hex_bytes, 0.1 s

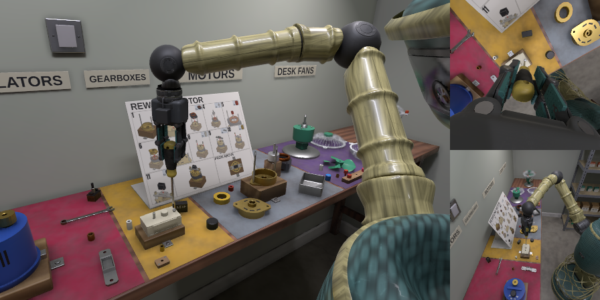R -138 270 687, -1 100 3, 96 2 -26, 31. Camera 518, 1 35 93, 100 -2 0

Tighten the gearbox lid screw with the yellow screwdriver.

7FF7EC804806804604CCE
